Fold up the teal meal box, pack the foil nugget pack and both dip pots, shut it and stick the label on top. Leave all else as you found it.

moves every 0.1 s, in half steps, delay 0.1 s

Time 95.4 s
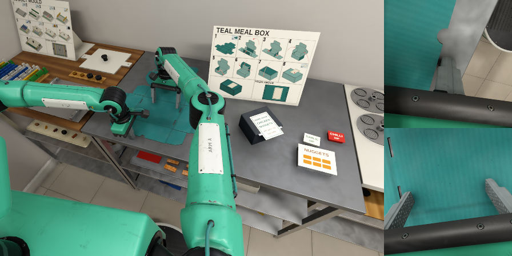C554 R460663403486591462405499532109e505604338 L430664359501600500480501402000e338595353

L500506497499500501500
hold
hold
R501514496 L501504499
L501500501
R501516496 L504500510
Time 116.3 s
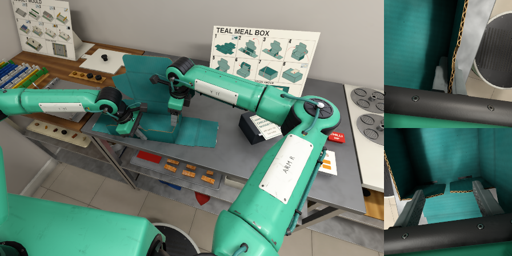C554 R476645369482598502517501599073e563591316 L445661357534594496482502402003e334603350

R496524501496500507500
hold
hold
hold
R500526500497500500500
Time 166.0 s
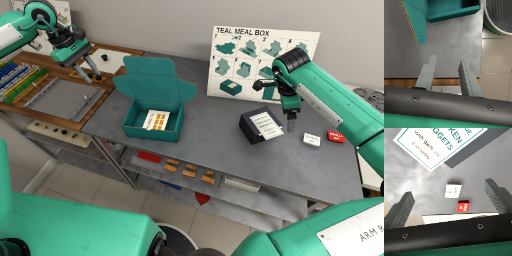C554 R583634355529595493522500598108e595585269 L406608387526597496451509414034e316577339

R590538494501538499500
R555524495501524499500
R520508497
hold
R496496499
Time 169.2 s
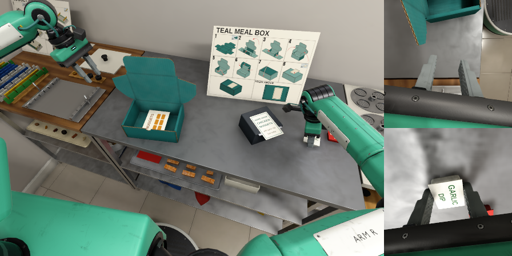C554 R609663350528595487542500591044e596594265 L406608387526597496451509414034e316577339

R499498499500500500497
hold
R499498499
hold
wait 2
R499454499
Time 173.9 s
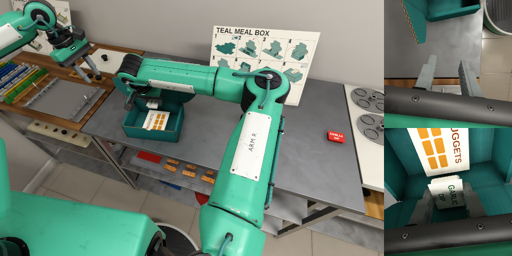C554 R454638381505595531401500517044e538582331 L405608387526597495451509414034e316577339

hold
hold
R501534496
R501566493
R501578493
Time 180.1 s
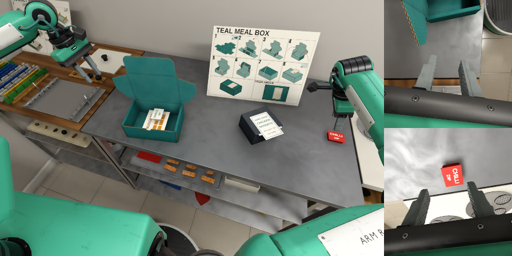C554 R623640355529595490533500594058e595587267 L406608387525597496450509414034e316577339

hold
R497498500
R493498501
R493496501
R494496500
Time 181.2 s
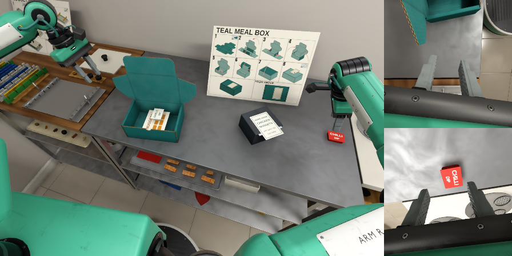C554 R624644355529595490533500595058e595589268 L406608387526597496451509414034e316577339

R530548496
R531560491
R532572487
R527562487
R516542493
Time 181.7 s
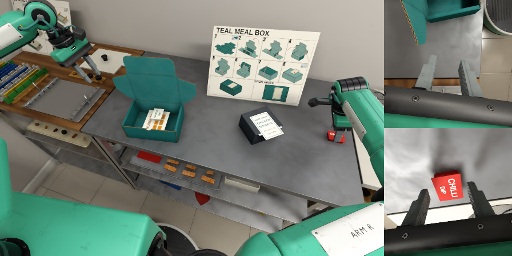C554 R633661353529595490532500595058e595594269 L406608387526597496451509414034e316577339

R504518496
hold
hold
hold
hold
hold
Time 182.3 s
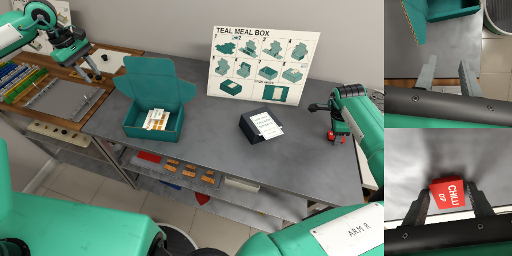C554 R634664353529595490532500595058e595595269 L406608387526597496451509414034e316577339

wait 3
R499496499500500500497
hold
R497496497500500500497
hold
R499496499501500499497
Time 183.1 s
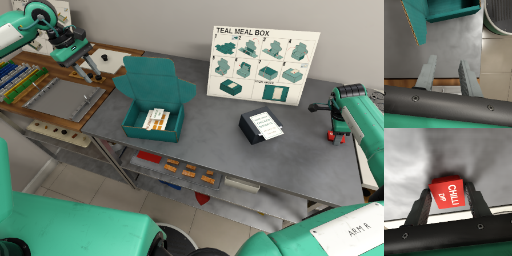C554 R634663353529595490532500595052e595595269 L406608387526597496450509414034e316577339

hold
R499498499500500500497
hold
R497496497500500500497
R497496497
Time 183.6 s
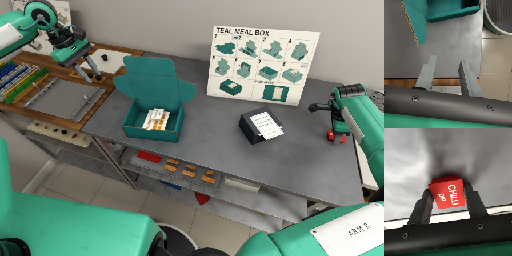C554 R634664353529595490532500595044e595595269 L406608387526597496450509414034e316577339

R499496499500500500497
hold
hold
hold
R497450497e501480501
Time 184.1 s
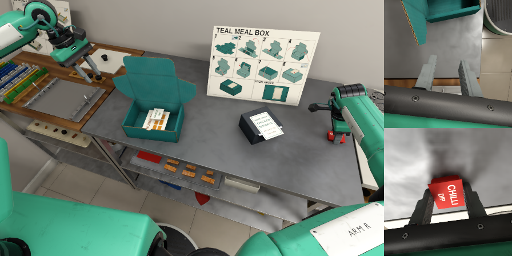C554 R634663353529595490532500595044e595595269 L406608387526597496450509414034e316577339

R497404497
R491382497500494500500
R480390500500488500500
R449412503500480500500
R415438503500474500500
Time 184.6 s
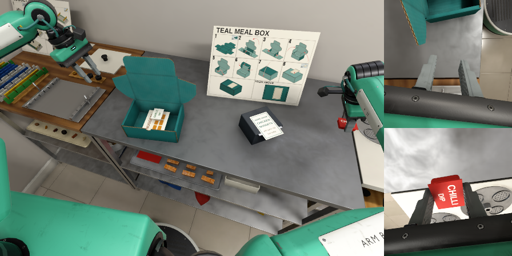C554 R631640353530595493526499597044e596588266 L406608387526597496451509414034e316577339

R394458502499472499500
R387470504500474500500
R385480505500474500500e499490504
R383488505499474501500e497492509
R383494505499472501500e496494516
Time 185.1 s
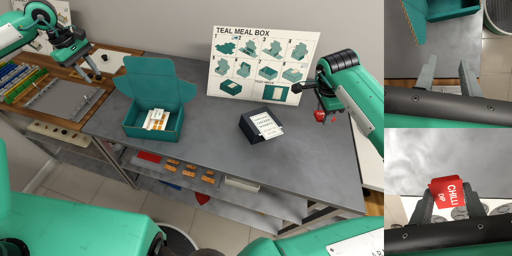C554 R601631354531595501499500600044e597585262 L406608387526597495450509414034e316577339

R381498504499468501500e496496516
R381500504500466500500e493494524
R380500502500468500500
R380498502500468503500
R380500502500468503500
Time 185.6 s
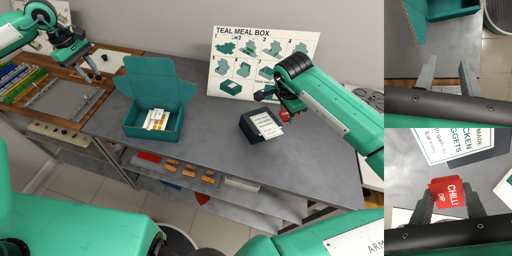C554 R570631355530595509471500596044e595584267 L406608387526597496450509414034e316577339

R381500504499468501500
R383500502500468500500
R381500501500468500500e476490558
R383498502499468501500e472486562
R381498504499468501500e468486567
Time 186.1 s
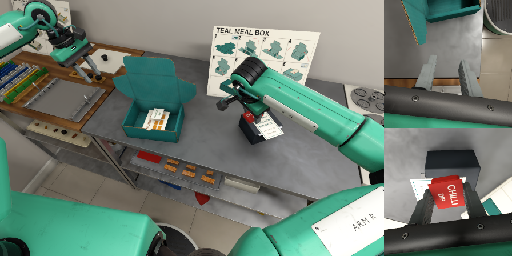C554 R539631356526595517444501583044e590582280 L406608387526597496450509414034e316577339

R381500504501468501500e464490568
R381500504501468501500e458490571
R383498505500468500500
R381498507499468501500
R383500508499468501500
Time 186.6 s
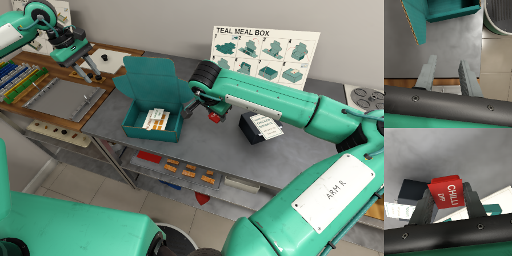C554 R509631357520595524423501564044e579579299 L405608387526597496451509414034e316577339

R384502509501468501500
R384502512501468501500
R383504514501470501500e426496570
R384508512500470500500e420496567
R386514514500470500500e420502561
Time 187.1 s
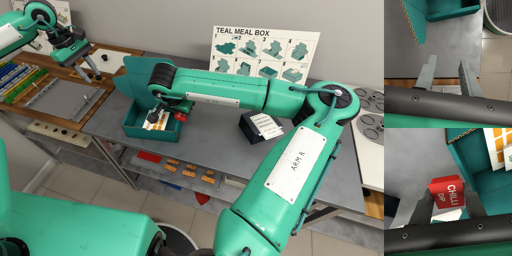C554 R478633361513595528408500539044e560578318 L405608387526597496451509414034e316577339

R387516515500472500500
R388518516501472501500
R395516515501472501500
R434510508501482501500
R476502502
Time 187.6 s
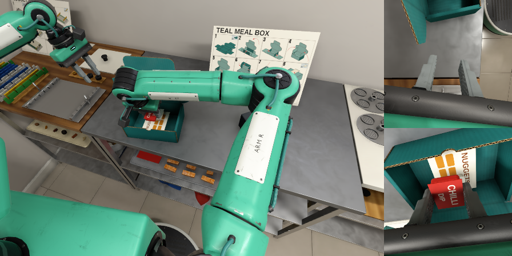C554 R451637365506595530402501517044e539580330 L405608387526597495451509414034e316577339

hold
hold
hold
hold
R504500499
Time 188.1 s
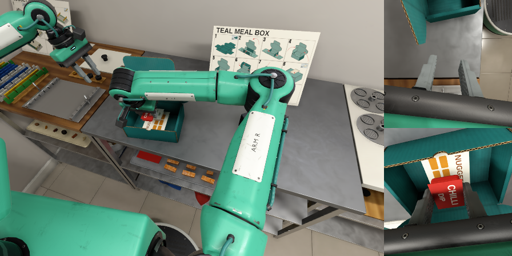C554 R451637365505595531401500517044e539580330 L405608387526597496451509414034e316577339

hold
hold
hold
hold
R501532496
R503566494
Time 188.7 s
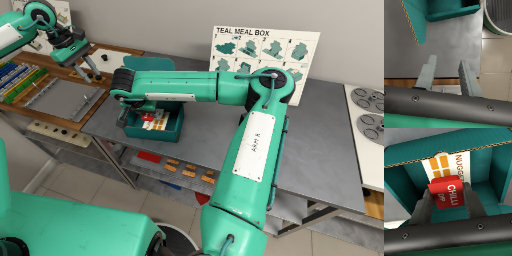C554 R452638365505595531401500517044e540581330 L405608387526597496451509414034e316577339

R503578494
R501564499
R501544499
R501528496
R501512496
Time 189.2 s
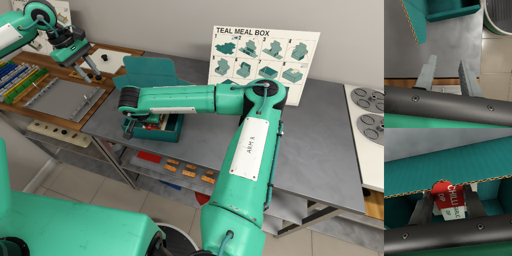C554 R452655365505595531402500517044e539590331 L405608387526597495451509414034e316577339

hold
R501498499
hold
R501498499500500500514 L503498497500500500522
hold
hold
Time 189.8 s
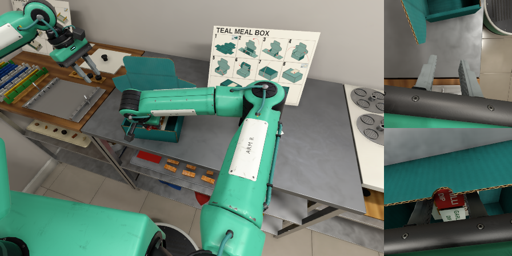C554 R452656365505595531402500517056e539590331 L405608387526597495451509414042e316577339

hold
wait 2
R500490494
R494454483
R491416469499500501500
R500396466499502507500
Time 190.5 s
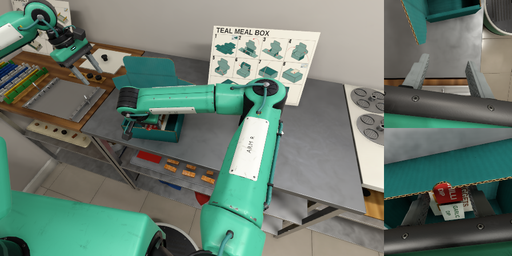C554 R451647362505595530401500517058e539585330 L405608387526597495451509414056e316577339

R520400474497508514500
R555426493495516525500
R588452508493520535500
R605472516492522537500
R608476519493522535500
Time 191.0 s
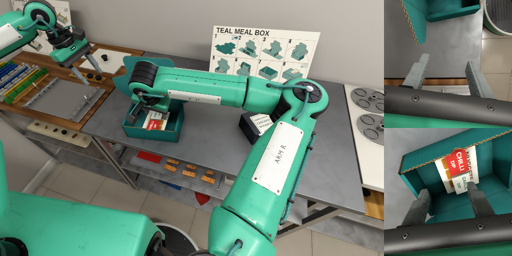C554 R466630361486595527407478531058e562584317 L406608387526597495451509414056e316577339

R602480519492520534500
R603482518489520537500e588532407 L503496500499498501500
R606482515486518537500e576528409 L534482520496484501500e510496507
R608484513483518537500e560526416 L571468539493468501500e572476543
R602488522480518540500 L595464543489458503500e598466552
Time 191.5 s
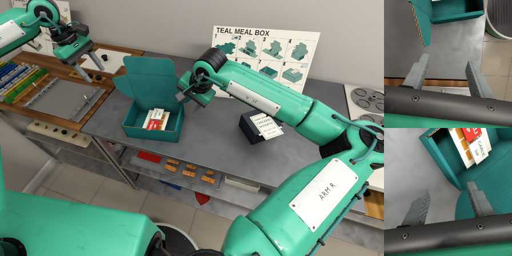C554 R493625366460589521426455550058e584592293 L412605391526596496461506408056e323574343

R594490539479518541500 L603468535489456503500
R566496565483510531500 L602482519494468503500
R533502589490500521500 L605494505497484500500
R491510595494496514500 L606500495500494500500
R457516587494496511500 L606502487
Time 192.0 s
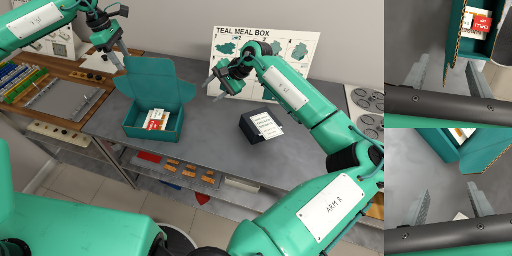C554 R508624382440579513442445561058e585598291 L437601396525597495483499401056e343569351

R420516564 L604504474
R406514542e441502568 L595506467e574494514
R432506520 L558504473e547492507
R469500506 Le517500503
R493498499
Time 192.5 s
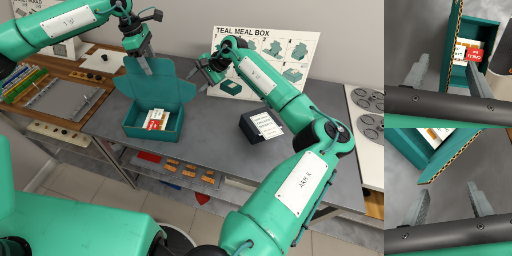C554 R492628395437577511443445561058e572600308 L460603391525597496483500401056e362566356

hold
hold
hold
R497498497 L499498499
R494498497 L497498500
hold
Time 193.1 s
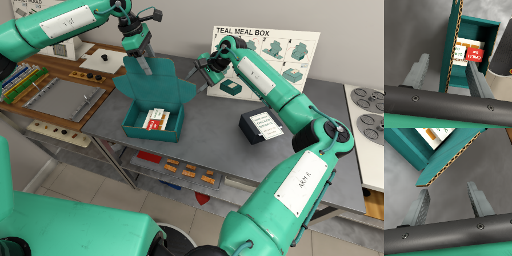C554 R492628395437577511443445561058e571600308 L459602391525597496483500401056e361567356

hold
hold
R500496489500500500460 L496498499500496500460
R500496480500500500460 L496498501500494500460
R498498476500500500460 L497498500500496500460
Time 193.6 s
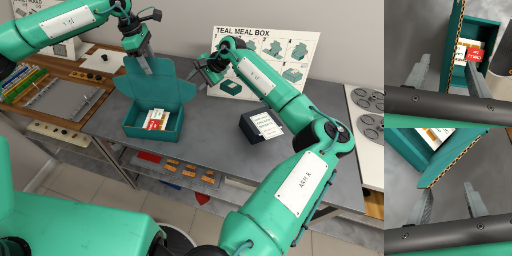C554 R491628393437577511443445561026e573600307 L459603392525597496485500401031e361567356

R498498473500498500474 L499498499500498500469
R501498462 L497502497
R501498448503502500500 L499504499
R493500442511510494500
R480500444521518487500
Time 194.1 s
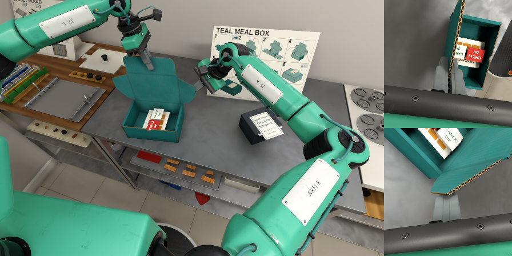C554 R491628383438577515444443560000e579600299 L459603392525597496486500401002e361567356

R464498451527522484500
R452496461527522484500
R442496474530522484500
R435498486530522484500
R434498505530520484500
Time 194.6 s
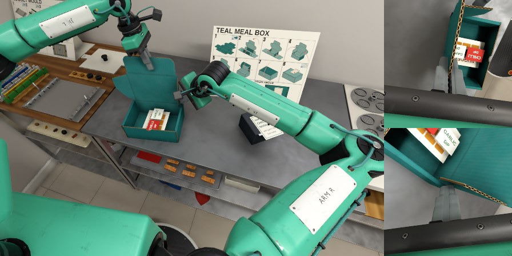C554 R481628374454577543447437557000e582596296 L459603392525597496486500401002e361567356

R438498520530520484500e452490560
R446496532527516487500
R458496537521512490500
R473498538511508494500
R483498534
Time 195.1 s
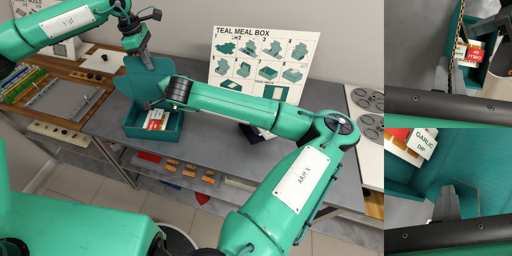C554 R468628381470570565448431550000e571594308 L459603392525597496486500401002e361566356

R490498518
R497498500
R505498460494496503500
R515498425487492507500
R531498423482488510500
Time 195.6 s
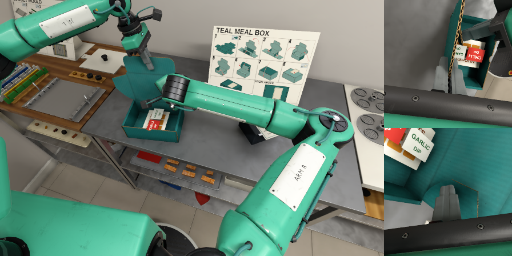C554 R468627379469571563448432551000e570595310 L459603392525597496486500401002e361566356

R543500442480486511500
R549500453480484511500
R548500457482486510500
R530498473486492506500
hold
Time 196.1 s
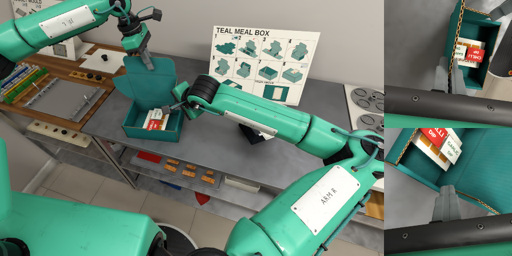C554 R479627365455576546448436556000e584595293 L459603392525597496486500401002e361567356

hold
R499500499
Re499494501
L499498499
hold
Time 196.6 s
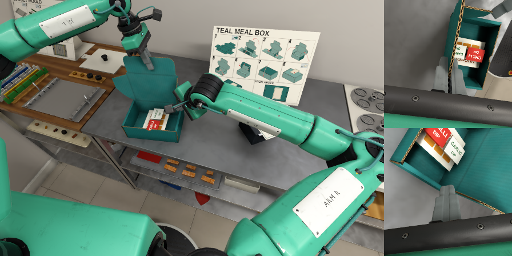C554 R480628365455577546448436556000e584594293 L459603392525597496486500401002e361566356

hold
hold
R518468498486514500540 L499498496500500500526
R538440501470528502540
R542424505462536502540
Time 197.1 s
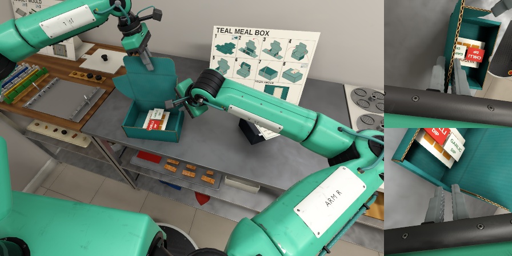C554 R484622365459581542454442567034e584590293 L459602392525597496486499401028e361566356

R537428511459538502522 L490498499
R530430521458540500500 L452498500
R523438531459542499500 L411496502
R512442545462544493500 L388494505
R503446554465544490500 L388494511501502499500
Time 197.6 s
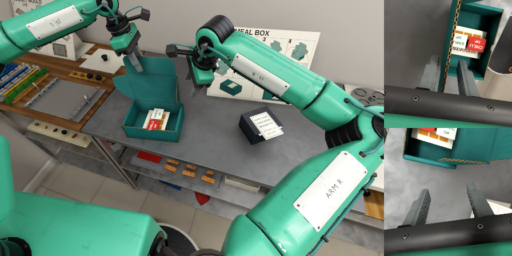C554 R491605372471593522484473595056e576578302 L444602393525597496486500401028e349568353

R498450559465544490500 L396498523504512493500
R489460557466542492500 L407504535507524487500
R466476548474534492500 L414516544514542480500e432544478
R445490539484522493500 L423524547518554473500e438552478
R425498527493510496500 L438534540521560470500e450560482
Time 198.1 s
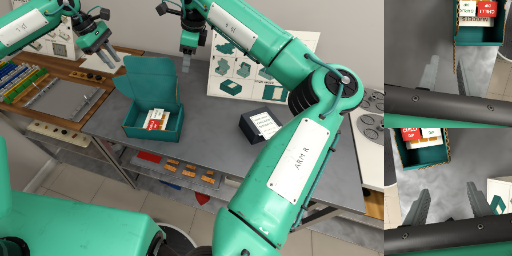C554 R485597386483598503515499599056e556568318 L420605402538592496460513409028e329577347

R417500522499504499500 L459542533522562469500e470560490
R412500515 L492556520527560467500
R415500509 L520568508531556469500
R415500503 L544576498532552470500
R419502499 L557576494528546474500
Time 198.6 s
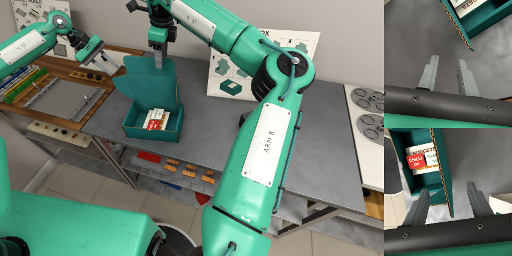C554 R462597390484599502517500599056e538566327 L419621408559580492430547447028e323594345

R448502496 L541550493518528484500
L517518497
hold
R504496496
hold
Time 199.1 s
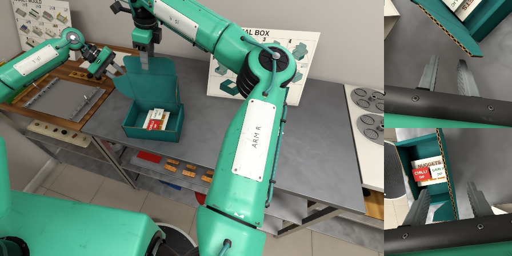C554 R456597390483599503517500599056e534565329 L424627407564577491427556460028e325600345

L500498497
R503498497
R506498497
hold
hold
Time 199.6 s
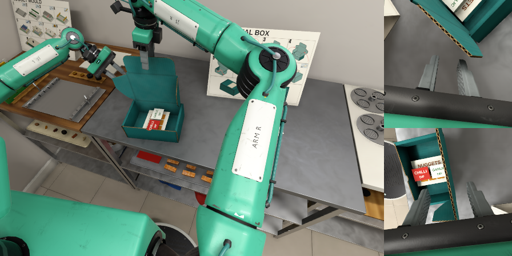C554 R456597390483599503517500599056e534565329 L424627407564577491427556460028e325600345

hold
R501500499500500500460 L499498490500500500472
R500500500500498500460 L497498480
R500498500500498500460 L496498476
R500498497501500501472 L494498475
L488498463
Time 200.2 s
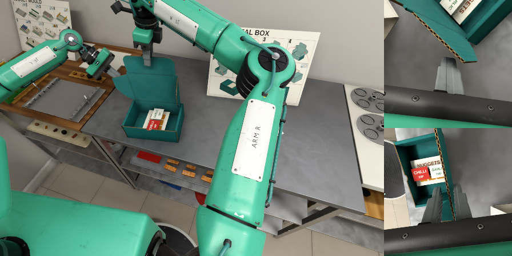C554 R456598391483599502516500599010e533566329 L423627405564577491427556460000e323600344

R503502497 L485498449501498501500
Re499498501 L490498442511490503500
L501498439523482505500
R503504497 L518498439530478507500
R503506500500502500500 L535498445533478507500
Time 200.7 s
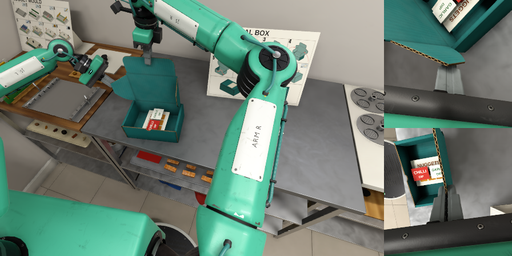C554 R456597390483599503515500599002e534565329 L421627391562578506430558459000e310598335

R503506500 L549498456533478507500
L558500467533480507500
L564500484534480505500
L565498500534480505500e551494542
L561496515530484504500
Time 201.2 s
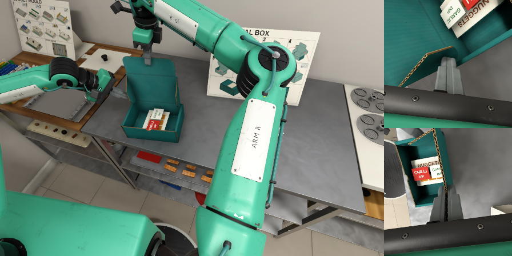C554 R456597390483599502515501599002e533565329 L432628383554576537433565464000e314596338

L552496524523488503500
L538498527
L528498525504498501500
L516498515
L504498499
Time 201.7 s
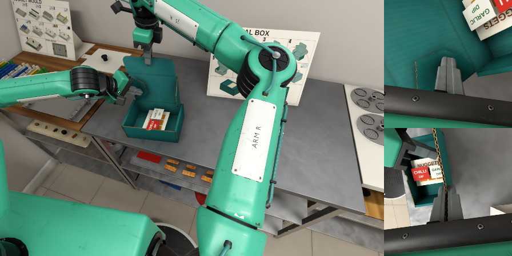C554 R456597391483598503516500599002e533565329 L443627389548569554435569468000e325596346

L484498465494504497500
L464498434486508497500
L449498435480512497500
L442498457479514496500
L439500471476514496500
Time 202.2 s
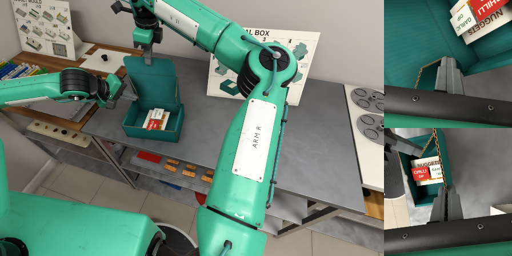C554 R456597390483599503516500599002e534565329 L436627379552573544434567466000e314595338

L442500474476514496500
L463498483
hold
L501498499
hold
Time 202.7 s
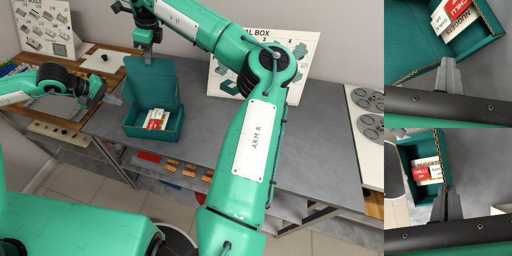C554 R456597390483599503516500599002e534565329 L426627375557577530433564463000e307595332

hold
hold
L503498497
L504500499
hold
hold
